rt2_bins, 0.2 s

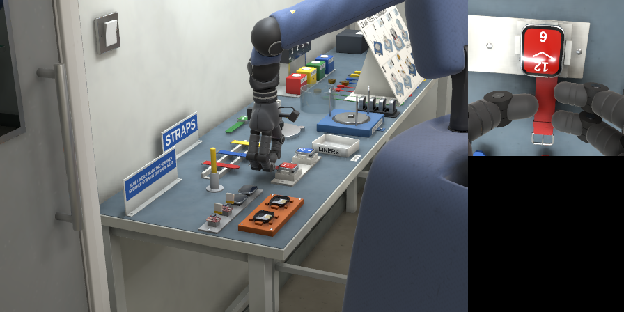R 739 -115 29, -1 -3 -100, -49 87 -2, 13, tips 0 -19 159, 15 17 161, -15 17 160. Base. Camera -744 993 768, 77 -52 -36, -57 -82 -3

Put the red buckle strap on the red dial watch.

0 130 125 127 128 128 128 255 128 128 128 128 128 128 128 128 128 128 128 128
